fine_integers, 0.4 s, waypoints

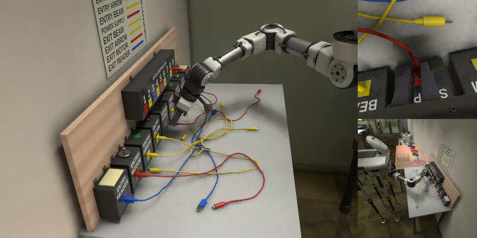R 826 -2 56, 51 0 -86, 0 100 0, 12. Base. Camera 516 1052 643, 24 -85 -47, -97 -23 -8
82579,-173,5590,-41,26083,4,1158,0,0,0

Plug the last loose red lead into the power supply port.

83543,-259,5566,-47,26115,-37,0,16,-3,-4
